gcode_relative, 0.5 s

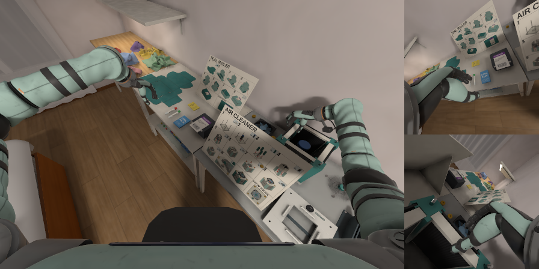R 531 -435 189, 8 8 -99, 67 73 11, 37, tips 17 -5 105, 16 46 105, 4 45 105. L 536 221 330, -17 0 -99, -93 35 15, 38, tips 13 -35 104, 17 -86 105, 3 -85 105. Base. Head 0 52. Camera 77 -1 707, 61 0 -79, 0 -100 0

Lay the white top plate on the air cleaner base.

T1 G91 G1 X0.6 Y0.7 Z32.9 A0.0 B0.0 C0.0 S37.7
T2 G91 G1 X0.0 Y0.0 Z0.0 A0.0 B0.0 C0.0 S38.2
